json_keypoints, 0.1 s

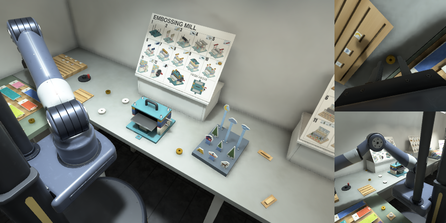R 267 588 24, 0 0 -100, -51 -86 0, 42. Base. Camera -202 -535 702, 65 38 -66, 54 -84 5
{"arm": {"points": [267.7, 588.1, 144.3, 283.3, 615.0, 24.3, 251.6, 561.5, 24.3]}, "base": [0.0, 0.0, 0.000]}

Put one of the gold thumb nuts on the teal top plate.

{"arm": {"points": [267.3, 587.0, 127.5, 281.6, 614.5, 7.4, 252.4, 559.6, 7.5]}, "base": [0.0, 0.2, 0.000]}
